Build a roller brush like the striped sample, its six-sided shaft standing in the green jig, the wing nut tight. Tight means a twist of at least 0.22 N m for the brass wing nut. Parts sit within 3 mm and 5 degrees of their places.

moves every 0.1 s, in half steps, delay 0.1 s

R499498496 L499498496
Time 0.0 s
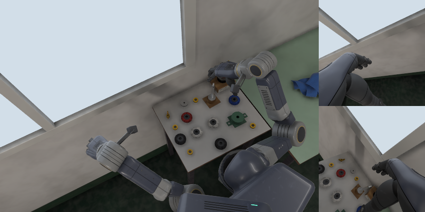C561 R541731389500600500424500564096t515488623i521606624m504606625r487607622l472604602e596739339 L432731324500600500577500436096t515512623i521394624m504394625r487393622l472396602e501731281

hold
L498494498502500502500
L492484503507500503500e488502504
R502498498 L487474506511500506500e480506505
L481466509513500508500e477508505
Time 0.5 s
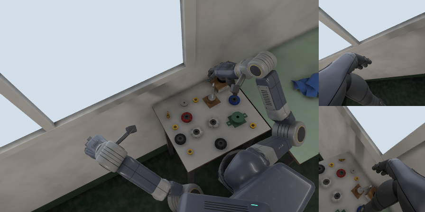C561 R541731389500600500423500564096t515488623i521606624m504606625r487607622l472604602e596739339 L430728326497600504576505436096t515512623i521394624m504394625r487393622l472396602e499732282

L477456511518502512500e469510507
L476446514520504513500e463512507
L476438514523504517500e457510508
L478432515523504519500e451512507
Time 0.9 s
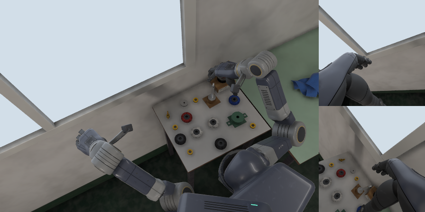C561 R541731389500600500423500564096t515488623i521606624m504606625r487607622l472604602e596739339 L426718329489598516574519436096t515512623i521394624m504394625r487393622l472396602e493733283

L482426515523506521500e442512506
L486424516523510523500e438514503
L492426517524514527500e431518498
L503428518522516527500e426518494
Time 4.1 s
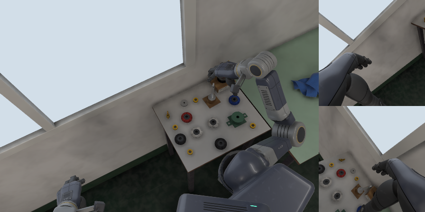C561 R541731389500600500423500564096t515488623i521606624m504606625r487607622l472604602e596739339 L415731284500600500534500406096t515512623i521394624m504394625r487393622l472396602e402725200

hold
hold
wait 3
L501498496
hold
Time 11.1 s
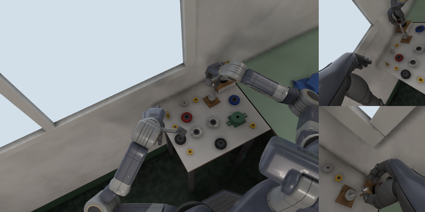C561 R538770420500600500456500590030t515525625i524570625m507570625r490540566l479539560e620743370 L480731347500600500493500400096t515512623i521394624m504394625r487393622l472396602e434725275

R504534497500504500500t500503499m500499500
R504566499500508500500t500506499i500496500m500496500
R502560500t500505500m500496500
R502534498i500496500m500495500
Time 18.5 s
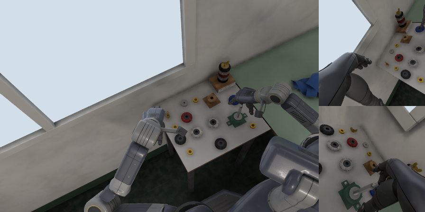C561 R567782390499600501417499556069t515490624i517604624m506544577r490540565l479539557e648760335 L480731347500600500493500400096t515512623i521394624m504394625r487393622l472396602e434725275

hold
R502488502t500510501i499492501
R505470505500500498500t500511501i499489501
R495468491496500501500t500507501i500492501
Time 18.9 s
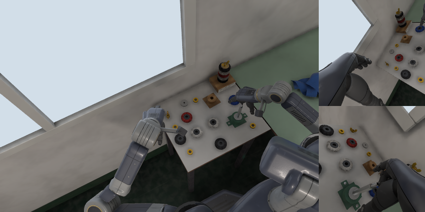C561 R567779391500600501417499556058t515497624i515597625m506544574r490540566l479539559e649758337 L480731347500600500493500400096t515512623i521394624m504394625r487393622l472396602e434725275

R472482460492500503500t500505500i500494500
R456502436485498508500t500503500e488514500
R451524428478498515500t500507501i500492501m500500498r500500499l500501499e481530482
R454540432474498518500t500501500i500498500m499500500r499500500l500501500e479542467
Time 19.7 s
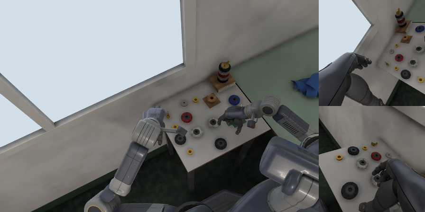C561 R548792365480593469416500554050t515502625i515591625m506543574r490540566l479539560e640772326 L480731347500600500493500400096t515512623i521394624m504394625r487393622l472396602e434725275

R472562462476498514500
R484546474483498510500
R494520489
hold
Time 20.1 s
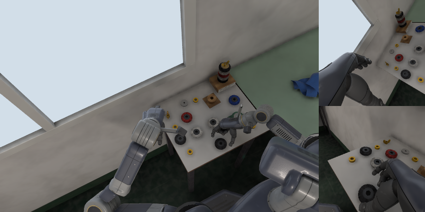C561 R544801359474587458415500553050t515502625i515591625m506543574r490541566l479539560e637776319 L480731347500600500493500400096t515512623i521394624m504394625r487393622l472396602e434725275

hold
hold
R502528498t500504500i500496500
R502552498
R502548498t500504500i500496500
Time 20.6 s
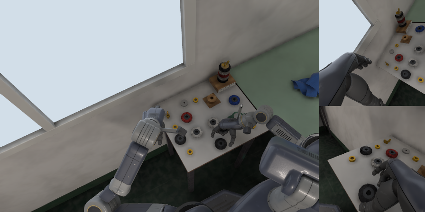C561 R544806359474587458415500553047t515504625i515589625m506543574r490541566l479539560e636777316 L480731347500600500493500400096t515512623i521394624m504394625r487393622l472396602e434725275

R502530500t500504500i500496500
R502514500i500495500
Rt500503500i500495500
Rt500503500i500495500
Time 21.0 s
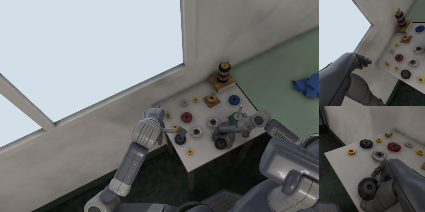C561 R544811359474587458415500553041t515508625i515584625m506543574r490541566l479539560e636777315 L480731347500600500493500400096t515512623i521394624m504394625r487393622l472396602e434725275

Rt500503500i500495500
Rt500503500i500495500
Ri500497500r500500499
Rt500508499i501492499m500500497r500500497l500500498
Rt501514499i502487498
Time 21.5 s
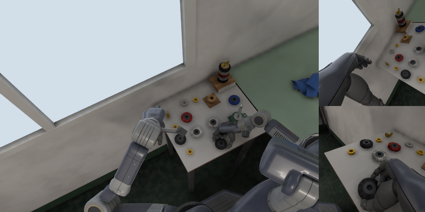C561 R544811359474587458415500553037t515510625i515580626m506544574r490541566l479539560e636777315 L480731347500600500493500400096t515512623i521394624m504394625r487393622l472396602e434725275

Rt501514499i502486498m500500497r500500497l501500497
Rt501516499i501485498m500500497r500500497
R500496498m500500497r500500497l501501498
R500480498t501516498m500500497r500500497l501500498
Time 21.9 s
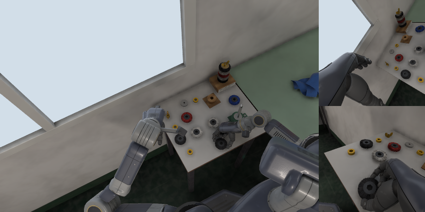C561 R544811359474587458415500553035t515511625i515578625m506544569r490540561l479540556e636777315 L480731347500600500493500400096t515512623i521394624m504394625r487393622l472396602e434725275

R502460500500498500500m500500497r500500497l500500498
R505432503500490500500e508484543
R507410509500484500500m500500497r500501497l500500498e512474569
R510400517500482500500e512464583
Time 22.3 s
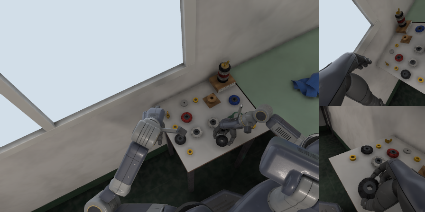C561 R545800360476587457413500549035t515512624i515579625m506544566r490540559l479540554e637775320 L480731347500600500493500400096t515512623i521394624m504394625r487393622l472396602e434725275

R516402524498480500500m500501497l500501498e513456587
R523408533498480500500e512448583
R530414542500480500500r499501499e509444577
R540424555500480500500e508442570
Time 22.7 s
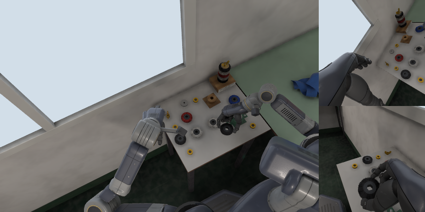C561 R550777368484587453406501533035t515512624i515579625m506545563r490541557l478541552e641763342 L480731347500600500493500400096t515512623i521394624m504394625r487393622l472396602e434725275

R546438566498480500500r500501499l500501499e505444560
R551458573498480502500e501448550
R554476577500482502500
R550492568500484500500
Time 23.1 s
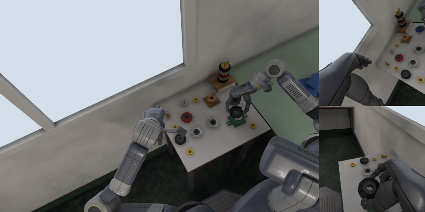C561 R560767382489587451402500521035t515512624i515579625m506545563r490542556l478542551e641754351 L480731347500600500493500400096t515512623i521394624m504394625r487393622l472396602e434725275

R538502553500488500500
R520504527502492500500
R507502507
R502500498500500498500
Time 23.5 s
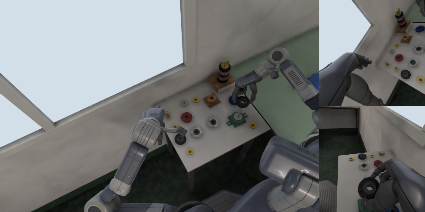C561 R567767391493587451401499512035t515512624i515579625m506545563r490542556l478542551e640748357 L480731347500600500493500400096t515512623i521394624m504394625r487393622l472396602e434725275

hold
hold
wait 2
R500516498
R500534498
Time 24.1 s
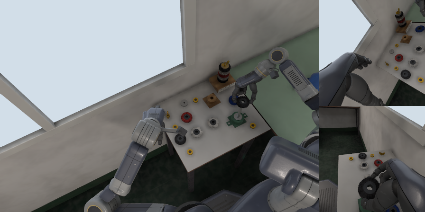C561 R567768391494587450401500513035t515512624i515579625m506545563r490542556l478542551e640749357 L480731347500600500493500400096t515512623i521394624m504394625r487393622l472396602e434725275

R500542498
R500546498e499514490
R500562498e498520486
R502578498e491528483
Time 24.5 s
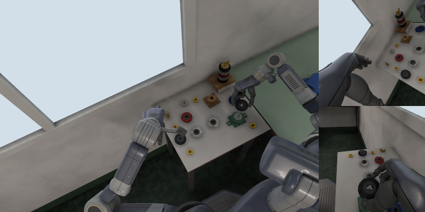C561 R567778391494586450401500513035t515512624i515579625m506545563r490542556l478542551e639753354 L480731347500600500493500400096t515512623i521394624m504394625r487393622l472396602e434725275

R502582498e490528483
R500578498e488524486
R500568498
R500554498
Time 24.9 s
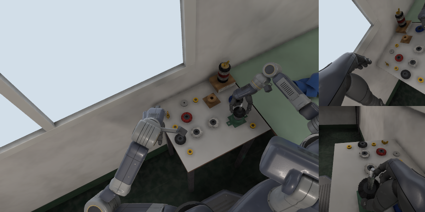C561 R567794391494586450401500513035t515512624i515579625m506545563r490542556l478542551e637757351 L480731347500600500493500400096t515512623i521394624m504394625r487393622l472396602e434725275

R500530498
hold
hold
R502498498
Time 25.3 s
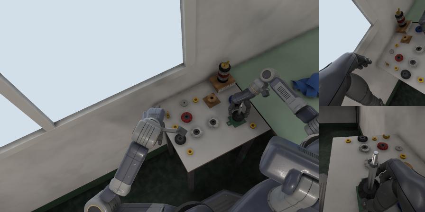C561 R567802391494586450401500513035t515512624i515579625m506545563r490542556l478542551e635760350 L480731347500600500493500400096t515512623i521394624m504394625r487393622l472396602e434725275

Rt502511499i501488498r500501500
R500498498t500504500i500496500r500501500
R500494500t500499500i500501500r500499500
R499478510t499498500i500502500r500499500
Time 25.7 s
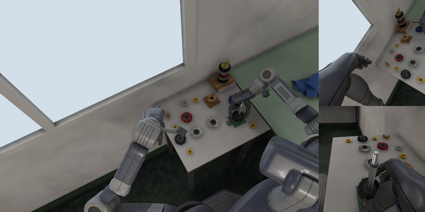C561 R567801391494587450401500513037t515510624i515580625m506545563r490543556l478542551e636760350 L480731347500600500493500400096t515512623i521394624m504394625r487393622l472396602e434725275

R497462523t500497500i500503500
R481460539502508500500t500496500i500504500
R459466552504516499500t500496500i500507500m500499505r500499504l500499504e479472537
R437476554506522499500m500498507l500499503
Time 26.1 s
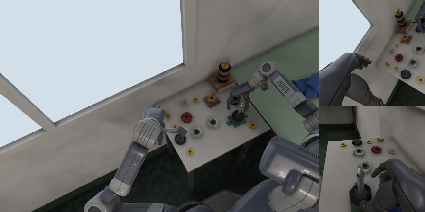C561 R562794400491587452402500519043t515506624i515585625m506544564r490541557l478541552e633755357 L480731347500600500493500400096t515512623i521394624m504394625r487393622l472396602e434725275

R424486547508526499500t500499500m500499507r500499507l501498506
R417496538508528499500m500500506l500499503
R414502535508528499500r500500504l500500503
R414508533508528497500l500500502e460494520
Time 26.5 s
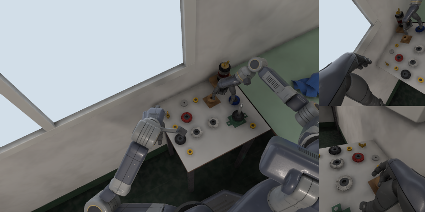C561 R547792409484589458406500535046t515505624i515588625m506543572r490540563l478540557e627753361 L480731347500600500493500400096t515512623i521394624m504394625r487393622l472396602e434725275

R413514531508528497500m500500501r500500502l501499502e456492520
R415522530508528497500l501500501e452496517
R419528530508528497500l500500501e447498514
R431532528506526497500l500500501e449500509
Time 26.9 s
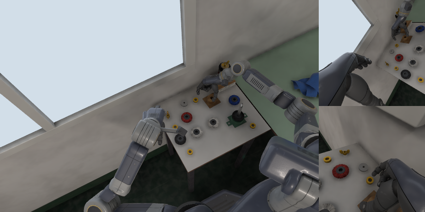C561 R526797418478592467417501556046t515505624i515588625m506543574r491540566l479539559e614752367 L480731347500600500493500400096t515512623i521394624m504394625r487393622l472396602e434725275

R447532524506522497500e455500509
R469522512e472500504
hold
R502500498502502502500
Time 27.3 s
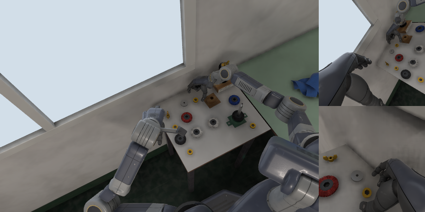C561 R518802422477593471423501564046t515505624i515588625m506543574r491540566l479539560e608752368 L480731347500600500493500400096t515512623i521394624m504394625r487393622l472396602e434725275

hold
R502498498500500500500
hold
R500500498t500504500i500496500
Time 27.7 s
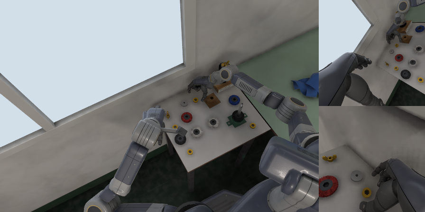C561 R518802422476593471423500564046t515505624i515588625m506543574r491540566l479539560e608752368 L480731347500600500493500400096t515512623i521394624m504394625r487393622l472396602e434725275

R502510498t500505500i500495500
R502518498i500495500
R502520500t500504500i500495500
R502518500t500504500i500495500
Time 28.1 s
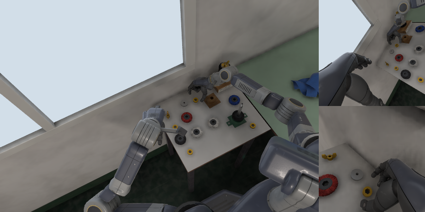C561 R518805422476593471423500564037t515510624i515582625m506543574r491540566l479539560e607753367 L480731347500600500493500400096t515512623i521394624m504394625r487393622l472396602e434725275

R502518498t500504500i500495500
R502516498t500503500i500495500
R500514498t500504500i500495500
R500512498t500504500i500495500
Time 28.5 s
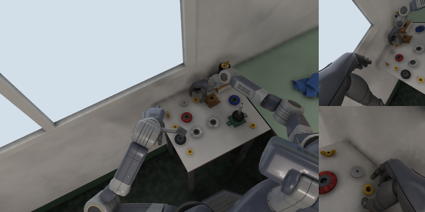C561 R518809422476593471423500564030t515515624i515575625m506543574r491540566l479539560e606755366 L480731347500600500493500400096t515512623i521394624m504394625r487393622l472396602e434725275

R502512498t500504500i500495500
R502510498t500504500i500495500
R500506498t500504500i500495500
R500502500t500504500i500495500
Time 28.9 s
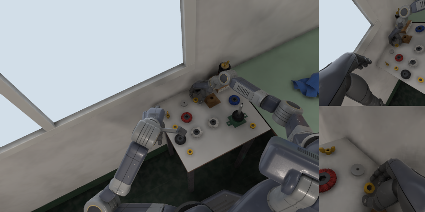C561 R518811422476593471423500564022t515520624i515570626m506543574r491540566l479539560e605755366 L480731347500600500493500400096t515512623i521394624m504394625r487393622l472396602e434725275

R502500500t500504500i500495500
Rt500505500i500494500
Rt500505500i500494500
Rt500505500i501494500
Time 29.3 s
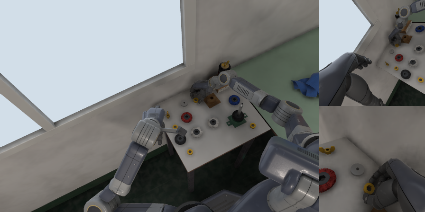C561 R518812422476593471423500564015t515524625i515564626m506543574r491540566l479539560e605755366 L480731347500600500493500400096t515512623i521394624m504394625r487393622l472396602e434725275

Rt500503499i501496499
R502500498t500509498i501491497m500500498r500500498l500500498
Rt501514496i502486495m500500497r500500497l501500497
Rt501515496m500500497
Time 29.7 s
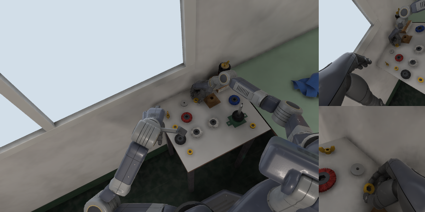C561 R518812422476593471423500564012t515525624i516562625m506543572r491540564l479539558e605755366 L480731347500600500493500400096t515512623i521394624m504394625r487393622l472396602e434725275

R502488498t501516496i502486495m500500497r499500497l501501497
R502466498m500500497r499500497
R505438495500498500500i502485495m500500497r500500497l500500498e516476514
R511412490500494500500m500500497r500501497l500500498e525466519
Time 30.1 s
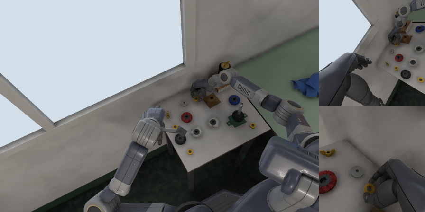C561 R518807422476593471423500564012t515525624i515562625m506543569r490540561l479540555e606755366 L480731347500600500493500400096t515512623i521394624m504394625r487393622l472396602e434725275

R522400485500492500500e533468516
R535400479500490500500m500500497r500501497l500501498e540472510
R547406473498490500500e547476503
R558414465498492500500e554480496
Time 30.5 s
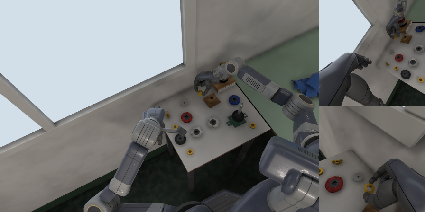C561 R525783417478593470419500558012t515525624i515562625m506544565r490541557l478541552e618747369 L480731347500600500493500400096t515512623i521394624m504394625r487393622l472396602e434725275

R569426458500492500500m500501498r500501499l500501499e561488487
R578440450500490500500e564494479
R583454448498490500500e564502471
R587466445498490500500e563508463
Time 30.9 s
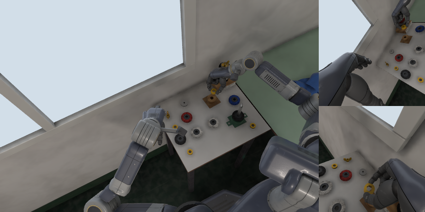C561 R542770407480593469416500554013t515525624i515562625m507544563r490542556l478542551e632746363 L480731347500600500493500400096t515512623i521394624m504394625r487393622l472396602e434725275

R591478444498490500500e562514453
R593490442498490500500e559518445
R583498448498490500500e551518446
R566504456498492500500
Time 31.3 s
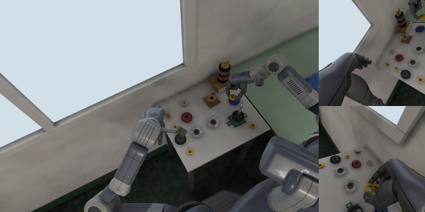C561 R561767395482593468412500548013t515525624i515562625m507545563r490542556l478542551e646750351 L480731347500600500493500400096t515512623i521394624m504394625r487393622l472396602e434725275

R544504471
R518502487
hold
hold
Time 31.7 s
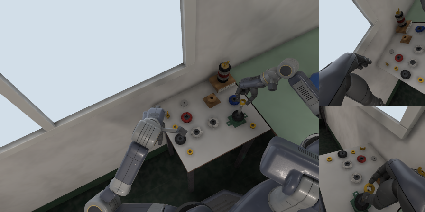C561 R567768391482593467411500546013t515525624i515562625m507545563r490542556l478542551e648751346 L480731347500600500493500400096t515512623i521394624m504394625r487393622l472396602e434725275

hold
R502516498
R502534498
R502542498
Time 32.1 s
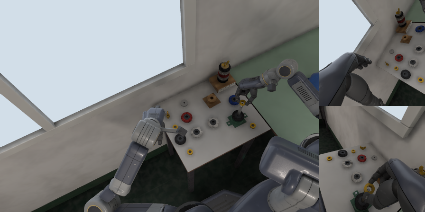C561 R567771391483593467411500546013t515525624i515562625m507545563r490542556l478542551e648753345 L480731347500600500493500400096t515512623i521394624m504394625r487393622l472396602e434725275

R500544498
R500556498e493520483
R500568498e493524479
R502570498e491526477
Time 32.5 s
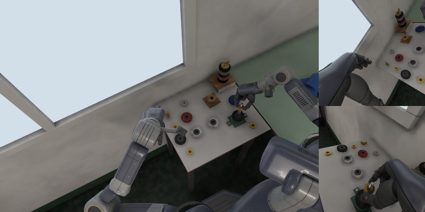C561 R567784391483593466411500546013t515525624i515562625m507545563r490542556l478542551e646759341 L480731347500600500493500400096t515512623i521394624m504394625r487393622l472396602e434725275

R502566498
R500558498
R500548498
R502526498
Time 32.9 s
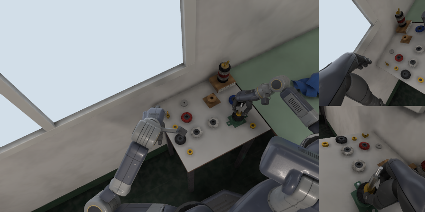C561 R567797391483593466411500546013t515525624i515562625m507545563r490542556l478542551e644764337 L480731347500600500493500400096t515512623i521394624m504394625r487393622l472396602e434725275

R502508498
hold
hold
R500496498t502512498i502489497
R500490500t501504499i501496499
